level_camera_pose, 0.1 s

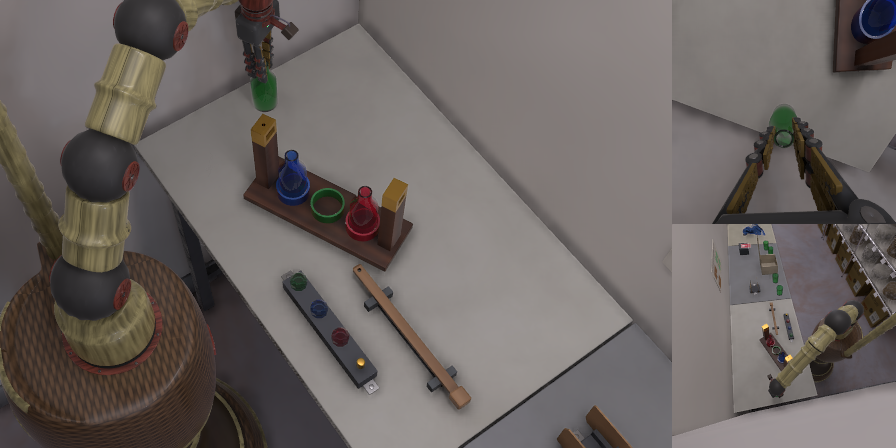R -139 1624 1305, 0 100 0, -51 0 -86, 27. Base. Camera 1756, 1 87 49, 100 -1 0
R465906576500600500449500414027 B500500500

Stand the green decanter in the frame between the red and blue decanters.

R465905576500600500449500414019
